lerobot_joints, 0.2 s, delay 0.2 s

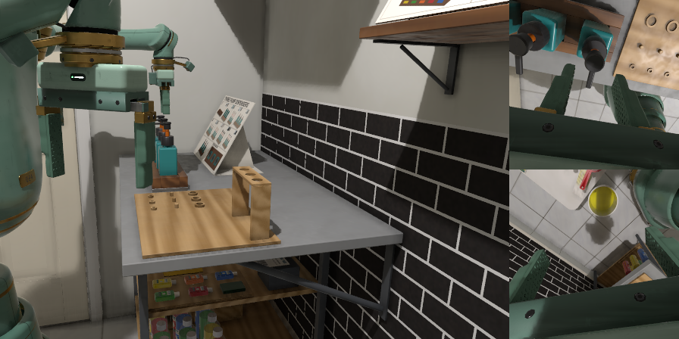R joints 58 62 -39 123 145 -149 43, 385 -314 257, -1 0 -100, -94 34 0, 110. L joints 75 97 -68 112 128 -109 -115, 338 507 251, 2 0 -100, 26 -97 0, 44. Torso joints 361. Base. Camera 536 -784 375, 6 97 -23, 100 -6 3
{"right_j1.pos": 58.0, "right_j2.pos": 61.7, "right_j3.pos": -39.4, "right_j4.pos": 123.0, "right_j5.pos": 144.6, "right_j6.pos": -148.5, "right_j7.pos": 43.1, "right_grip.pos": 100, "left_j1.pos": 75.5, "left_j2.pos": 97.4, "left_j3.pos": -68.3, "left_j4.pos": 112.1, "left_j5.pos": 127.5, "left_j6.pos": -108.7, "left_j7.pos": -114.8, "left_grip.pos": 40, "t1.pos": 361.1, "forward.pos": 0.0, "left.pos": 0.0, "turn_left.pos": 0.0}

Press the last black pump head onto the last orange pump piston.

{"right_j1.pos": 57.9, "right_j2.pos": 61.6, "right_j3.pos": -39.4, "right_j4.pos": 123.0, "right_j5.pos": 144.5, "right_j6.pos": -148.5, "right_j7.pos": 43.1, "right_grip.pos": 100, "left_j1.pos": 81.9, "left_j2.pos": 99.5, "left_j3.pos": -63.8, "left_j4.pos": 114.8, "left_j5.pos": 140.2, "left_j6.pos": -123.6, "left_j7.pos": -105.5, "left_grip.pos": 40, "t1.pos": 361.4, "forward.pos": 0.0, "left.pos": 0.0, "turn_left.pos": 0.0}
